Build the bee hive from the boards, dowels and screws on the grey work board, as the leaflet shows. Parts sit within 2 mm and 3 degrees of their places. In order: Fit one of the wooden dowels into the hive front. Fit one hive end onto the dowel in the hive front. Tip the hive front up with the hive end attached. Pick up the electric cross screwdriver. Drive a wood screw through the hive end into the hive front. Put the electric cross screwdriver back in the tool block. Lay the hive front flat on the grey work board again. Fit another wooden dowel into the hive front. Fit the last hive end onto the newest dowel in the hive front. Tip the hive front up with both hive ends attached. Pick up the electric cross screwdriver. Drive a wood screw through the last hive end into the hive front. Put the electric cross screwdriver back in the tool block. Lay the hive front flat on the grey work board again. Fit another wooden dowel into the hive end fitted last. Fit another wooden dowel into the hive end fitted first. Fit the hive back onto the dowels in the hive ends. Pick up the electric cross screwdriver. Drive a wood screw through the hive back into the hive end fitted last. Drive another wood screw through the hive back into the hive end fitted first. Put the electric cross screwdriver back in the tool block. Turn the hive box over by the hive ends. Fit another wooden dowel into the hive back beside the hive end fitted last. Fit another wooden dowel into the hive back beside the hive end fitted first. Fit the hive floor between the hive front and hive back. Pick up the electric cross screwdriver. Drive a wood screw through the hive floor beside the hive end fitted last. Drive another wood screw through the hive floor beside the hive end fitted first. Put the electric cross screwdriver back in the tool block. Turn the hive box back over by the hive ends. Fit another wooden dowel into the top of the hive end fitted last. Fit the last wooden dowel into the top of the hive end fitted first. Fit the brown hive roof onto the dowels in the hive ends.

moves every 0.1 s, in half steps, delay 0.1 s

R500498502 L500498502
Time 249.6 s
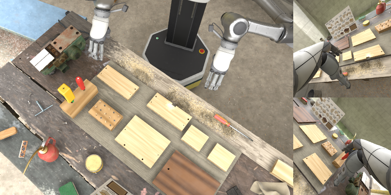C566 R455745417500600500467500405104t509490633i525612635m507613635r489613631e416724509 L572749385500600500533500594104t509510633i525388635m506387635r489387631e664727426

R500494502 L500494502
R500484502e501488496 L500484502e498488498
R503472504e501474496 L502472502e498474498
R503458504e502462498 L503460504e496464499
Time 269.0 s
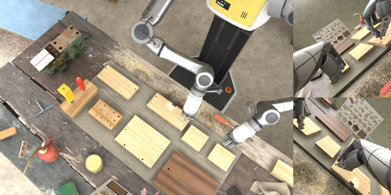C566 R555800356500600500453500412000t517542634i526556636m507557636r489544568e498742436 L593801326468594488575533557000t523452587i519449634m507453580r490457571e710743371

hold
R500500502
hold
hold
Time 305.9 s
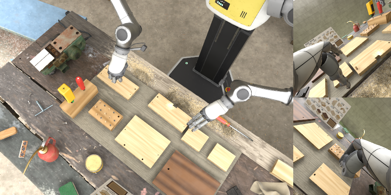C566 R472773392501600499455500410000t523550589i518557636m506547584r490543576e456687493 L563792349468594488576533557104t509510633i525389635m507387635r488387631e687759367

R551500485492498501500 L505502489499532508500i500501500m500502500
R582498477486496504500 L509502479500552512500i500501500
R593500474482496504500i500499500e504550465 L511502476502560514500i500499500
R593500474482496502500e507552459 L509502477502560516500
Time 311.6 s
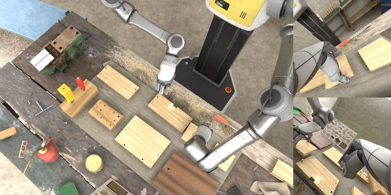C566 R524774375496594466463467413000t523548587i519551634m506548581r489543571e466719466 L567802328503600505450506414085t511499634i525396637m507399635r488398632e613706335

L492484513513466494500t503450492m500515499
L492482513511466494500t503449492
L494480513511466494500t503449492
L492480513513466494500t503449492
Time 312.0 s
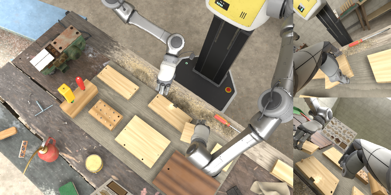C566 R524774375496594467463467413000t523548587i519551634m506548581r489543571e466719466 L565798331505599515474516405085t510499634i525397637m507399635r489399632e615710335

L492482513513466494500t503449492
L492484513511466494500t503449492i498520502
L494482513511466494500t503449492
L494480513513466494500t503449492
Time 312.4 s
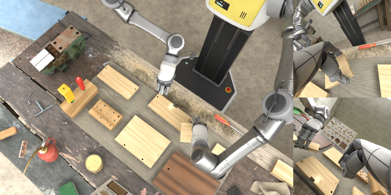C566 R524774375496594467463467413000t523548587i519551634m506548581r489543571e466719466 L563795334505597526501526403085t510499634i524397637m507399635r489399632e620712334

L494482515513466494500t503449492
L494484515513466494500t503449492e524506497
L493484511515466494500t503449492e520506497
L495486509519468491500t503449492r501507500
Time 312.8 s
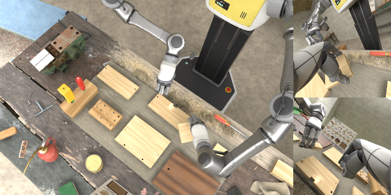C566 R524774375496594466463467413000t523548587i519551634m506548581r489543571e466719466 L561792336502594535524534409085t510499634i524397637m507399635r488399632e624712333

L497488508521472491500t503449492
L497490506523474491500t503449492
L497492506525474491500t503449492
L497494506525476491500t503449492i499520502
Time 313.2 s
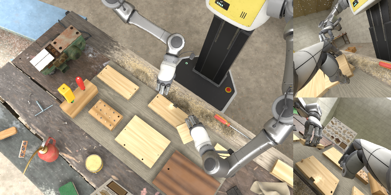C566 R524774375496594467463467413000t523548587i519551634m506548581r489543571e466719466 L560789338500586551545545423085t510499634i524397637m507399635r489399631e628715333

L497492504525476491500t503449492
L497492506525476491500t503449492
L499492508525474491500t503449492
L499494508525474491500t503449492
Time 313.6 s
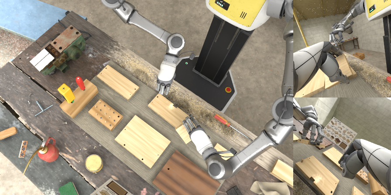C566 R524774375496594467463467413000t523548587i519551634m506548581r489543571e466719466 L558787339495574568563555445085t510499634i525397637m507399635r489399631e633722334

L499494506527476490500t503449492
L499492506527476490500t503449492
L499494508525476489500t503449492
L499494508525474489500t503449492
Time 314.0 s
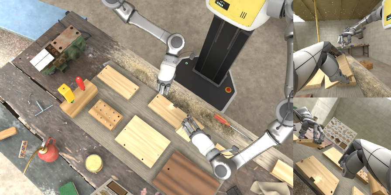C566 R524774375496594467463467413000t523548587i519551634m506548581r489543571e466719466 L557786341487560579576557469085t510499634i525397637m507399635r489399631e638726335

L499492508525474491500t503449492
L499492506525476491500t503449492
L499494508525476491500t503449492
L499494508525474489500t503449492
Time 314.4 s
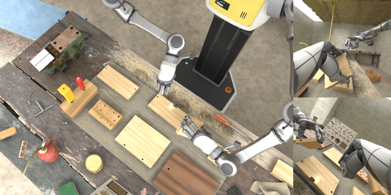C566 R524774375496594467463467413000t523548587i519551634m506548581r489543571e466719466 L557784342477547585583555492085t510499634i525397637m507399635r489399631e644728335

L499494508525474489500t503449492r500507500
L501492508525474491500t503449492
L501492510525476491500t503449492e535504505
L500492512527476490500t503449492i499519502r500505501e535504505
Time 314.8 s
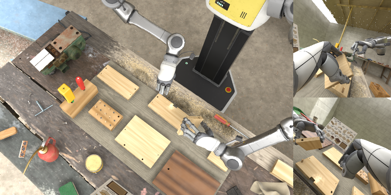C566 R524774375496594467463467413000t523548587i519551634m506548581r489543571e466719466 L556783343464532587586547519085t510499634i525397637m507399635r489399631e654729336

L499494510527474490500t503449492e537506507
L499494510525474489500t503449492r500506501e539508509
L499492510525476489500t503450492r500508500
L500492512525476491500t503450492r500507500
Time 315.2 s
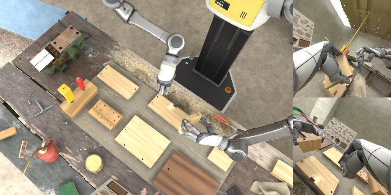C566 R524774375496594467463467413000t523548587i519551634m506548581r489543571e466719466 L555781345450519584584534543085t510499634i525397637m507399635r489398632e663729338

L500492512525474491500t503449492
L500492512525474489500t503449492
L500492512525476489500t503449492
L498492512525476491500t503449492
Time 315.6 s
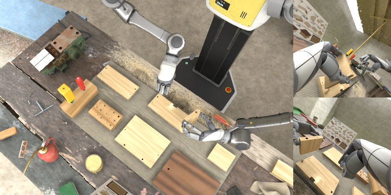C566 R524774375496594467463467413000t523548587i519551634m506548581r489543571e466719466 L554779346434506575575514565085t510499634i525397637m507399635r489398631e675732342

L497496510523476491500t503449492
L499512510517482492500t503449492
L499528508511488494500t503449492
L499528504t503449492
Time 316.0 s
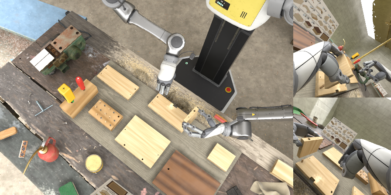C566 R524774375496594467463467413000t523548587i519551634m506548581r489543571e466719466 L553782348425501566566500575085t510499634i525397637m507399635r489398631e681738347

L500518502502498500500t503449492
Lt503449492i498519502
L501500504t503450492
Lt503450492
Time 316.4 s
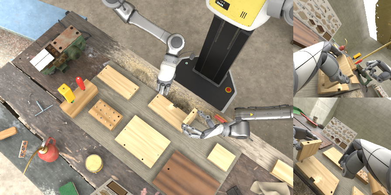C566 R524774375496594467463467413000t523548587i519551634m506548581r489543571e466719466 L553784347424500565565500576085t510499634i524397637m507399635r489399631e680740348

Lt503449492
Lt503449492
Lt503449492
Lt503450492
L499496504t502450492
Lt502450492
Lt502449492
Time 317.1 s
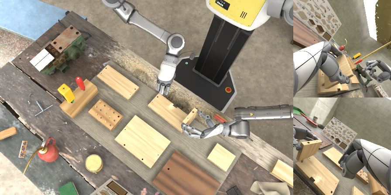C566 R524774375496594467463467413000t523548587i519551634m506548581r489543571e466719466 L553784348424500565565500576085t510499634i524397637m507399635r489398631e680740348

L500498502t502449492
Lt502450492
L500500502500500502500t502450492
L500502502504498503500t502450492
L503502504507498507500t502449492
L503502504507498507500t502449492
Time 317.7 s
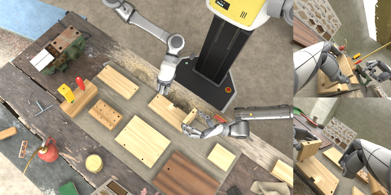C566 R524774375496594467463467413000t523548587i519551634m506548581r489543571e466719466 L553784348424497564565499576085t510499634i524397637m507399635r489399631e680741349

L502502502505498505500t502450492
Lt502450492
L501498504t502450492i499518502
Lt502449492
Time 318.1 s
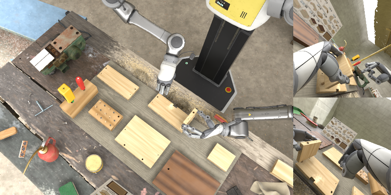C566 R524774375496594467463467413000t523548587i519551634m506548581r489543571e466719466 L553785347423493564564499577085t510499634i524397637m507399635r489399631e679743349

Lt502450492
Lt502450492
Lt502450492
L500500502t502450492
L500504502500500502500t502450492
L499506504t502450492
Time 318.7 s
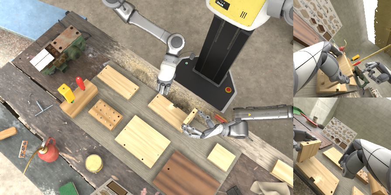C566 R524774375496594467463467413000t523548587i519551634m506548581r489543571e466719466 L553786348423492564564499577085t510499634i524397637m507399635r489398631e679743349

L498506502t502450492
L500508502t502450492
L500512502t502450492
L501512504t502450492
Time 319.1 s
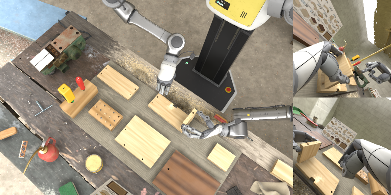C566 R524774375496594466463467413000t523548587i519551634m506548581r489543571e466719466 L553787348423492564564499577085t511499634i525397637m507399636r489399631e678744350

Lt502450492
Lt502450492
Lt502450492
Lt502450492
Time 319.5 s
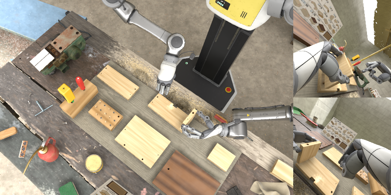C566 R524774375496594467463467413000t523548587i519551634m506548581r489543571e466719466 L553787348423492564564499577085t511499634i525397637m507399636r489398631e678744350

Lt502450492
Lt502450492
Lt502450492
Lt502450492
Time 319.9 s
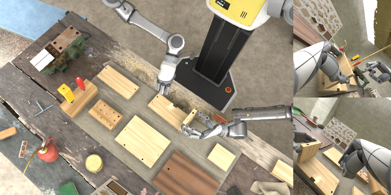C566 R524774375496594467463467413000t523548587i519551634m506548581r489543571e466719466 L553787348423492564564499577085t511499634i525397637m507399636r489398631e678744350

Lt502450492
Lt502450492
Lt502450492
Lt502450492
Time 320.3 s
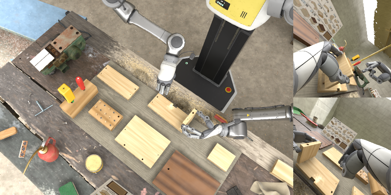C566 R524774375496594467463467413000t523548587i519551634m506548581r489543571e466719466 L553787348423492564564499577085t511499634i525397637m507399636r489398631e678744350

Lt502450492r500507501
Lt502450492
Lt502450492
Lt502450492r500508501
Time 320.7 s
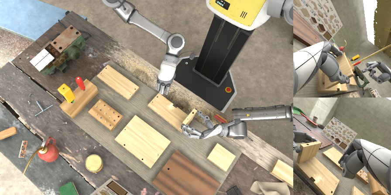C566 R524774375496594467463467413000t523548587i519551634m506548581r489543571e466719466 L553787348423492564564499577085t511499634i525397637m507399636r489398631e678744350

Lt502450492
Lt502450492
Lt502450492
Lt502450492
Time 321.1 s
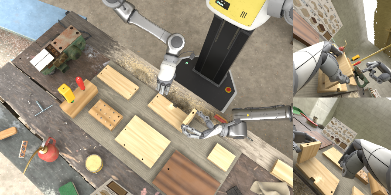C566 R524774375496594467463467413000t523548587i519551634m506548581r489543571e466719466 L553787348423492564564499577085t511499634i525397637m507399636r489398632e678744350

Lt502450492
Lt502450492
Lt502450492
Lt502450492
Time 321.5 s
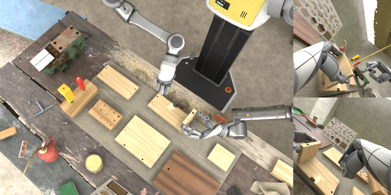C566 R524774375496594467463467413000t523548587i519551634m506548581r489543571e466719466 L553787348423492564564499577085t511499634i525397637m507399636r489398632e678744350

Lt502450492
Lt502450492
Lt502450492
Lt502450492
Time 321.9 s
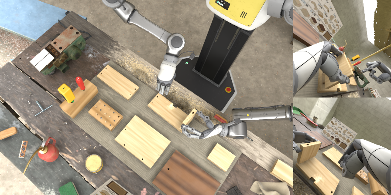C566 R524774375496594467463467413000t523548587i519551634m506548581r489543571e466719466 L553787348423492564564499577085t511499634i525397637m507399636r489398632e678744350

Lt502450492
Lt502450492
Lt502450492
Lt502450492i498517502
